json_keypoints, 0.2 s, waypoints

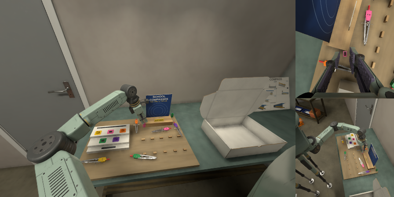R 687 -288 93, -5 -32 -95, -99 17 0, 26. Base. Camera 233 -47 562, 74 -45 -51, -52 -85 0
{"arm": {"points": [693.1, -249.8, 207.0, 709.5, -291.5, 93.4, 664.4, -283.9, 93.3]}, "base": [0.0, 0.0, 0.000]}

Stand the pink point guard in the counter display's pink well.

{"arm": {"points": [692.1, -249.2, 193.0, 708.6, -291.0, 79.4, 663.5, -283.5, 79.3]}, "base": [-0.1, 0.1, 0.000]}
